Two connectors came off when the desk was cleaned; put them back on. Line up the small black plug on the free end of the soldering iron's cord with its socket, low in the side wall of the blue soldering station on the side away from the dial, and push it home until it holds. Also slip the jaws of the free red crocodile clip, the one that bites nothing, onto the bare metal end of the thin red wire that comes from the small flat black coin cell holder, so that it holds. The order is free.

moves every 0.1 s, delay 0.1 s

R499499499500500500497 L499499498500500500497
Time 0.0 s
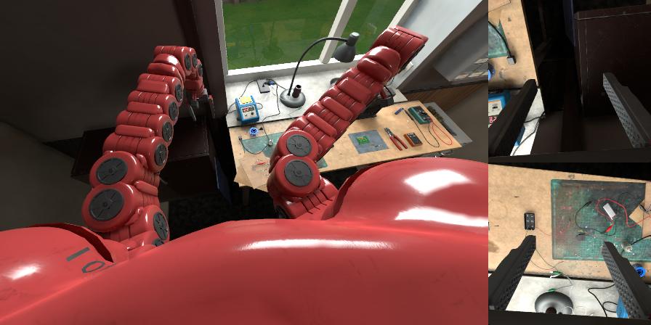C563 R604631367500600500402500482080e569568335 L454651389500600500402500482080e450572340

R498500502501499501500 L506499497501502499500
R496501506503498501492 L516498497503504499491
R494502512505496502500 L531497496507507498500
R491503516507494503494 L545495497510510497495
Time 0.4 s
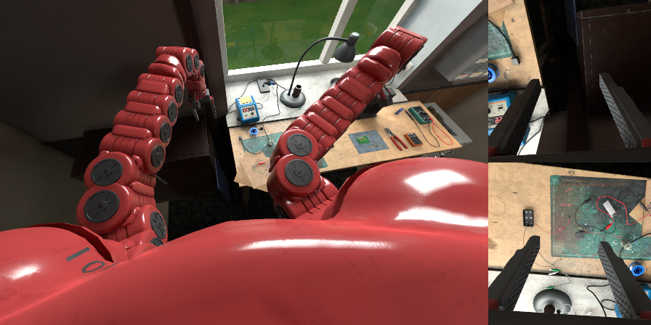C563 R604631369499600502402499480070e569568335 L458651388500600502401501485071e450572339

R490505520508492504500 L554494496511512497500
R490505523509492504492 L558494496512513496494
R489506525510492505500 L559496495512513496500
R488506525510491505493 L558496497512513496494
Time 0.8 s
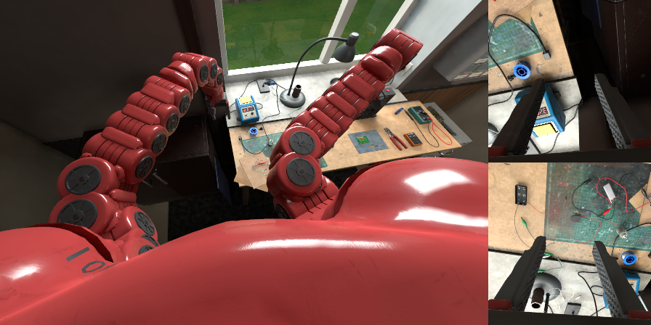C563 R599634379492599512405496469056e570567335 L481649387506598518400506503060e458571330

R489504521509493504500 L549496497510511496500
R493502514506495502500 L534495498507508497500
R495501509504497501500 L524495499505506498500
R495500506504497501500e501500501 L517496499504504498500e517559489
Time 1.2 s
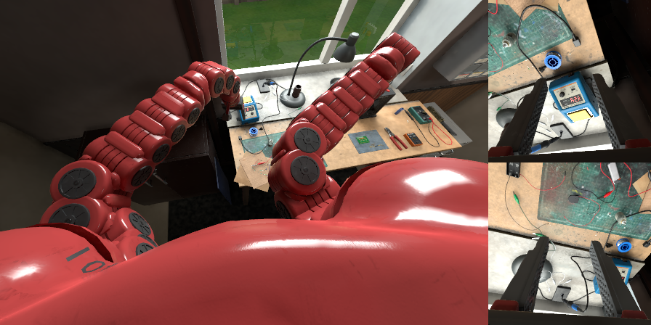C563 R597636386487597520408495462049e571566336 L496648387512596527402508516054e464572326

R496500506e502510501 L514498498503503498500e521567488
R496500506503498501500e503511502 L508500498503500498500e523565486
R497500506503498501500e504509502 L502502498503498499500e525550487
R494501508504497502493e504505502 L508503497503499499494e528536485
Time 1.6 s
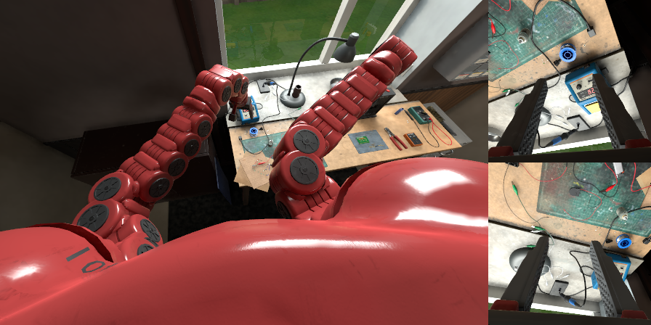C563 R596637388485596523409495459049e572569336 L503647387515594530403509522054e470588322

R492502514506495503500e507508503 L528501495506505498500e536527486
R489505519508493504486e510510505 L546498495509510498488e542522483
R489506523509491505500e511508506 L556496495512513498500e546521481
R488506524510491505493e512505507 L559495495512513498494e545520481
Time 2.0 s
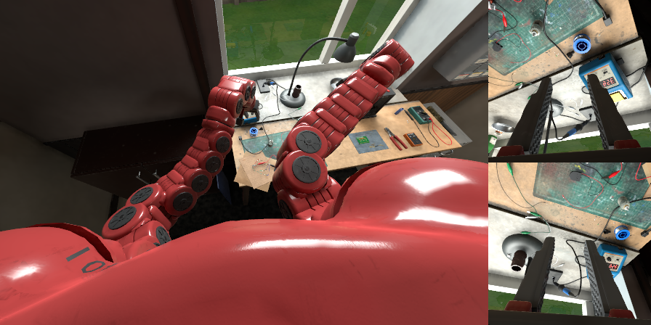C563 R593638394479593529412495452035e574571337 L515647386521591536405509531042e481595317

R488505525510491505500e513508507 L558495495512513497500e542521483
R487504525510491505493e513512507 L557495495512512497495e539520485
R487506524510491505500 L557495495513513497500e532518487
R487505523510492505495 L558492496513513497494e524511489
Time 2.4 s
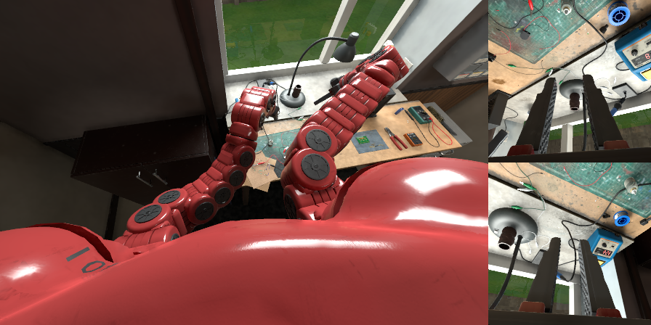C563 R588641404469588537419496441021e578574339 L537646384531584545412507548031e497603310

R488504522510493504500 L558494495512513497500e518507493
R490502520509493504496 L554494495512512496497e513504496
R491502516508494503500 L544494495510510496500
R494501512506496502500 L532494496507507497500
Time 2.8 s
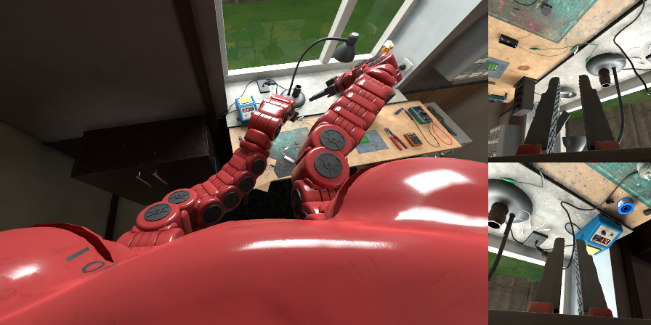C563 R584644413459581543426499433012e585578342 L561644383543574551423501563022e506606306

R495499506504498501500 L517497497
hold
hold
R499498498
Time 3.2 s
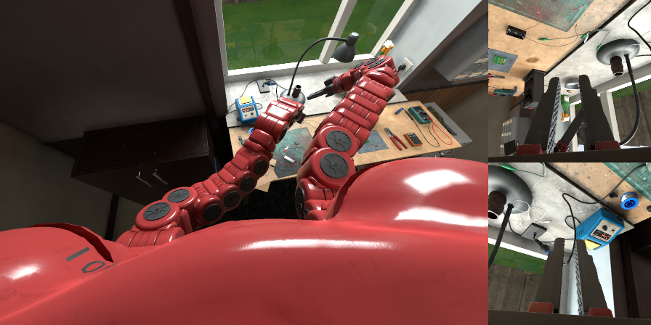C563 R583644415458579545427500431012e586579343 L565643382545572552425500566022e506606306

hold
hold
R499498498
R498497497 L498497498
R498496497
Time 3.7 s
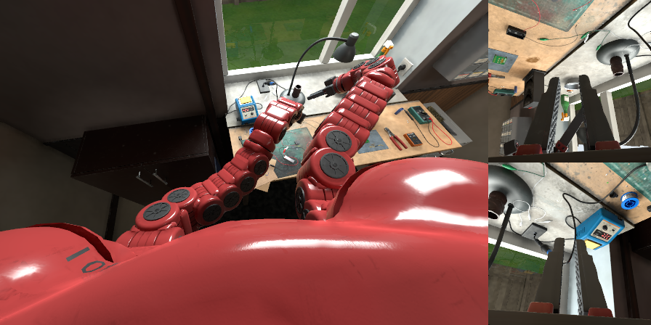C563 R583644415458579545427500431012e586579343 L565643382545572552425500566022e506606306

hold
hold
hold
R499499498
R499501498e503503501 L499501498e499503502
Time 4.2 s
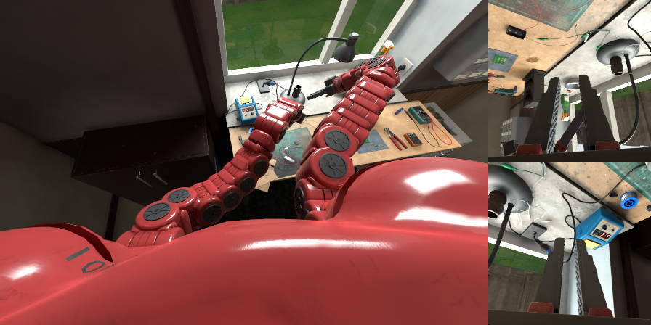C563 R583644415458579545427500431012e586579343 L565643382545572552425500566022e506606306

R498505498e503507502 L499505498e499508502
R499510498e502513501 L499510498e499513502
R499515498e502518501 L499515499e498517502
R499520498500500500500e502524501 L499521499e498522502
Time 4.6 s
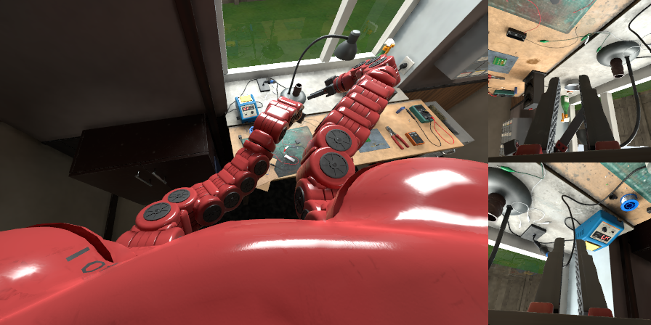C563 R583643415458579545427500431012e586577343 L565642382546572552425500566022e507605306

R498524499e502528501 L499525499e498526502
R499529498e502531501 L499529499e498529502
R499531498e502532501 L499531499e498530501
R499529498e502531501 L499530499e498529501
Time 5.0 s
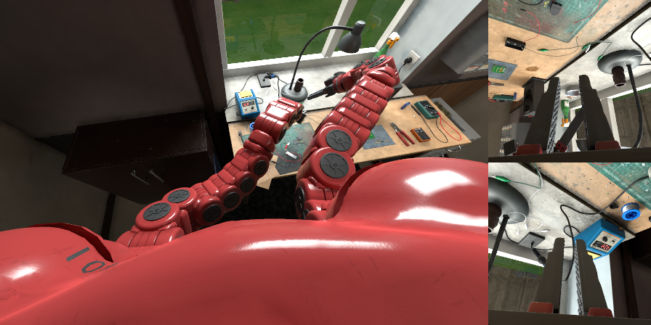C563 R583645415458579545428500431012e586579343 L565644382545572552425500566022e506606306

R499525499e502529501 L499526498e499527501
R499523498e502527501 L499523499e499525502
R499521498e502525501 L499520499e499523502
R499520498e501523501 L499519499e498521503
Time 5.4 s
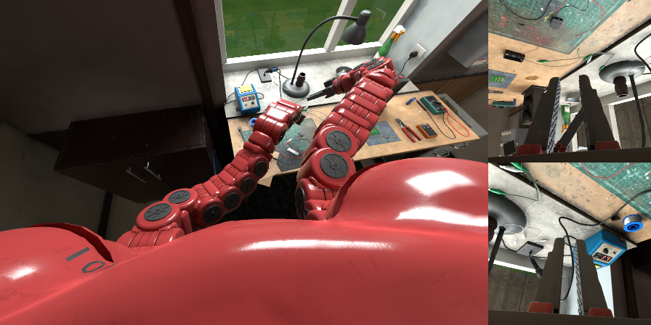C563 R583645415457579545428500431012e586579343 L565645382545572552424500566022e506606306

R499521498e501524501 L500521498e498523502
R499525498e502527501 L500525499e498526502
R499525499e502529501 L499526499e499527502
R499524499e502528501 L499525499e498526502
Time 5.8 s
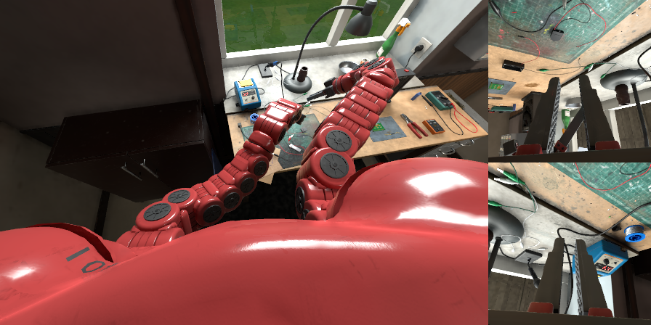C563 R583645415457579545428500431012e586579343 L565645382545572552425500566022e506607306

R499523498e501527501 L499523499e498525502
R499524498e501527501 L499524499e498526502
R499524498e501527501 L499523499e499525502
R499523499e502526501 L500524498e499525501
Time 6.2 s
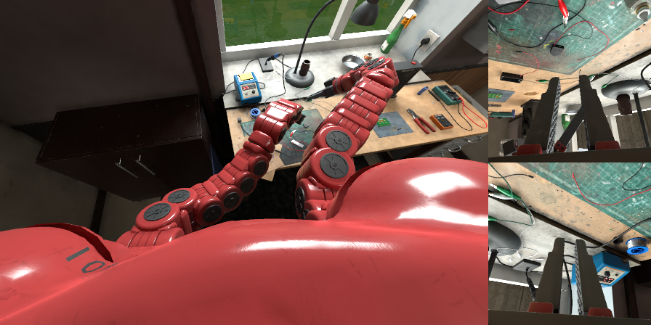C563 R583645415458579545427500431012e586578343 L565644382546572552425500566022e506605306

R499523499e501526501 L500523499e499524502
R499522498e501525501 L499522499e498524502
R499522498e501526501 L499522499e498524502
R499522498e501526501 L499523499e499525501
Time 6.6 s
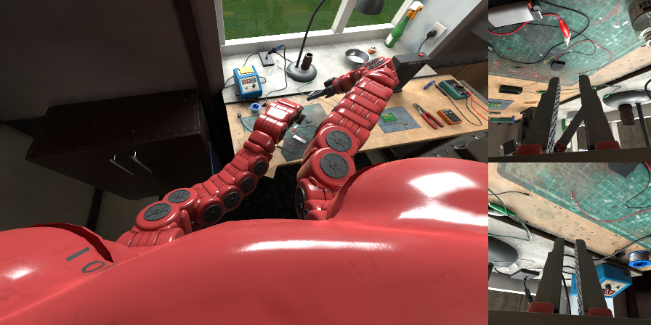C563 R583645415458579545427500431012e586578343 L565644382546572552425500566022e506605306

R499521499e501525501 L499522499e499524502
R499517499e501521501 L499517499e499521502
R499512499e501516501 L500512498e499516502
R499506498 L500506499
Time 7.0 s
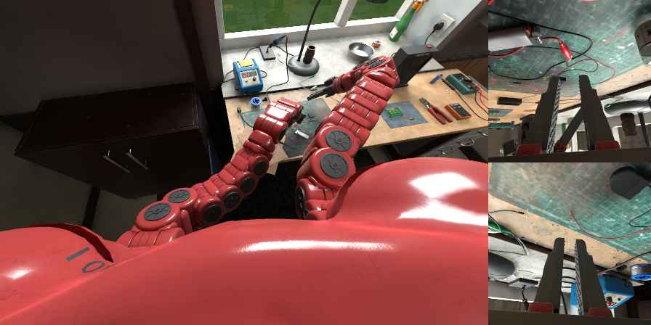C563 R583644415458579545427500431012e586578343 L565643382546572552425500566022e506605306

L499502499
hold
hold
R499499499
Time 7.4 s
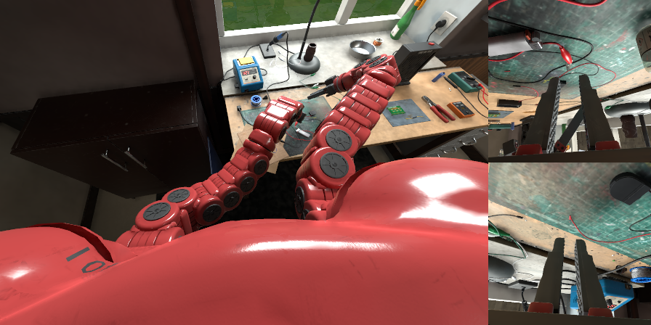C563 R583643415458579545427500431012e586578343 L565642382546572552425500566022e506606306

hold
L500499499501501500503
L500502499501500500500
L499505499500500500505
L499508500500499500500
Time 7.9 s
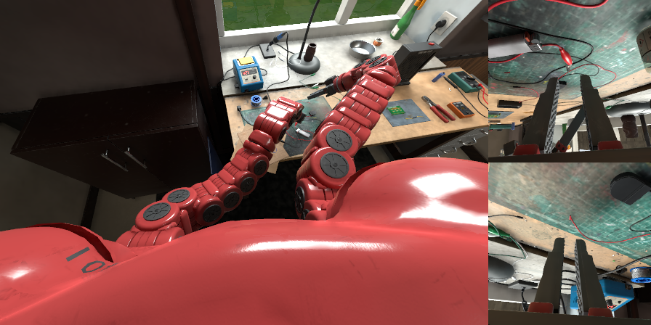C563 R583643415458579545427500431012e586578343 L565643382546572552425500566027e506606306

L499511501
L500511500
L500508500501499499500
hold
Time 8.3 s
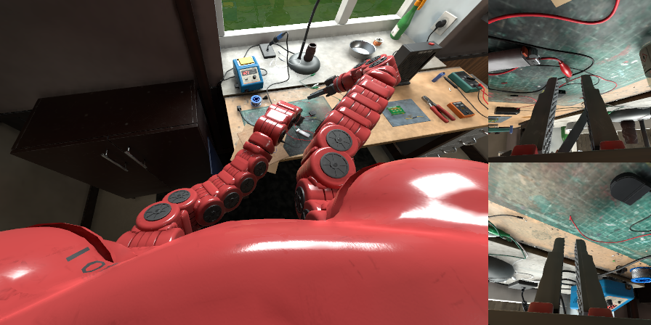C563 R583643415458579545427500431012e586578343 L565647383545572553424500565027e506608306

L499501499500500500503
L499499499
L499499499500500500500
hold
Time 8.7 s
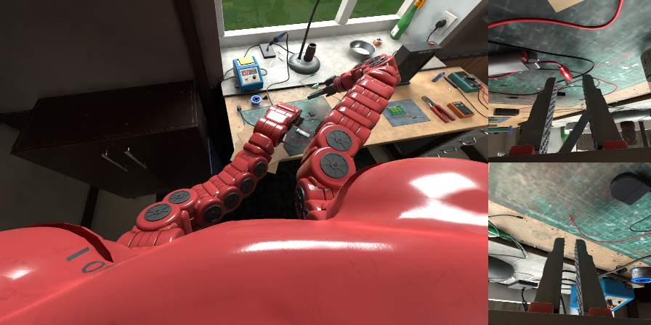C563 R583643415458579545427500431012e586578343 L565648383545572553424500565030e506609306

hold
hold
R499501499498501498500
R500504499496502496500
R501508499494503494500
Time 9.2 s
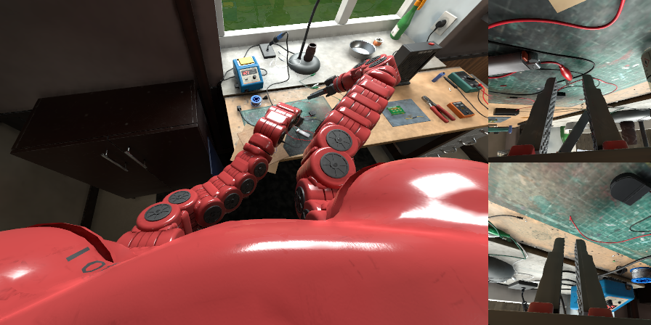C563 R583644415458579544427500431012e586578343 L565648383545572553424500565030e506609306

R502511498492505493500
R501510499492505493500
R501507499494504494500
R501504499
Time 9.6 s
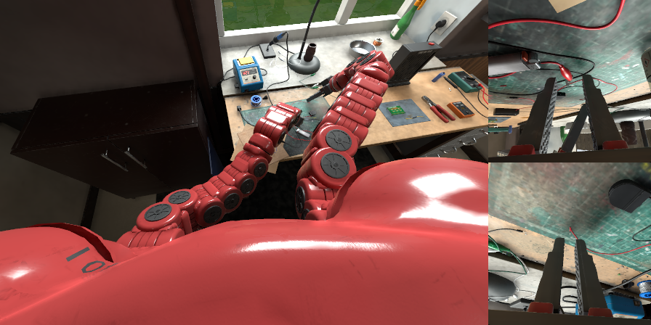C563 R583648415467586538424499435012e582578346 L565648383545572553424500565030e506609306

R500501498
hold
hold
hold
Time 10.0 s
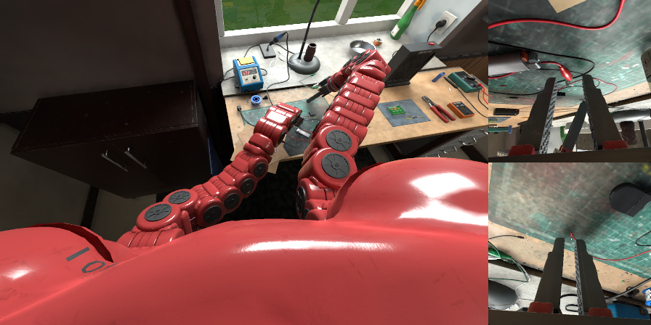C563 R584649415470588536423500437012e581578347 L565648383545572553424500565030e506609306

R499500498
R499502497
R499503497
R499502497
hold
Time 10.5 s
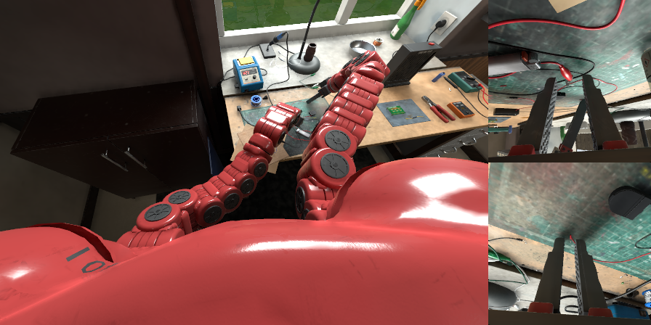C563 R584650415470588537423500437012e581579347 L565648383545572553424500565030e506609306

hold
R499499498
R499499498500500500488
hold
hold
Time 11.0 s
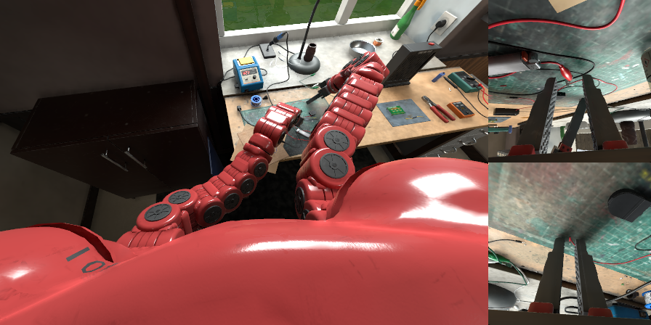C563 R584651415470588537423500437004e581579347 L565648383545572553424500565030e506609306

hold
hold
hold
hold
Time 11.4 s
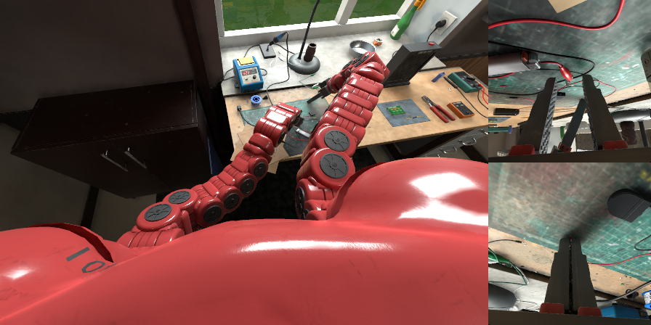C563 R584651415470588537423500437001e581579347 L565648383545572553424500565030e506609306

R499497498499507499500
R498496498499515500500e479497497
R497494497499520500500e473504494 Le499499502
R499493496499521500500e473505493 L499498499e499500502
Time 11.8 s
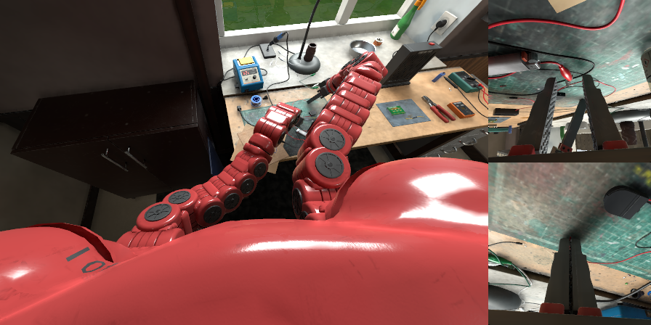C563 R584651415473588538418499443001e577578346 L565649383545572553424500565030e506609306

R500495496498520500500
R499497497498520500500
R499498497498520500500
R498498497499521500500 L499499499
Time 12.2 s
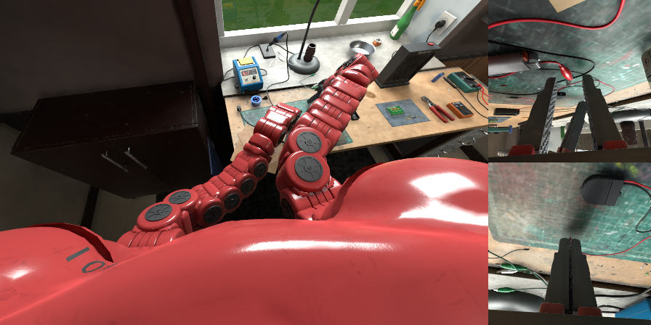C563 R584649414485589542405498470001e566578343 L565649383545572553424500565030e506610306

R499498496499521500500
R499498496499521500500
R500498496499520500500
R499498497499520500500
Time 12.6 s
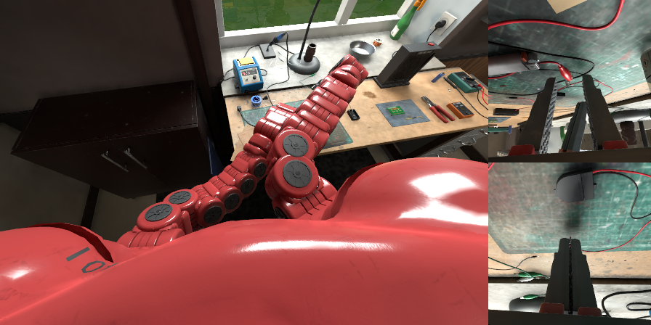C563 R584649413496590544400497498001e558578341 L565649383545572553424500565030e507610306

R500499496499520501500
R499499496499519501500e485500502 Le499501502
R499498497499513500500e491498503
hold
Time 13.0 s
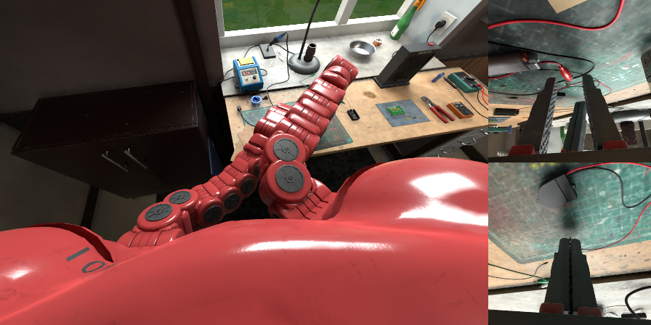C563 R584649412505590543402496520001e554578341 L565649383545572553424500565030e507610306

hold
hold
hold
R499501499
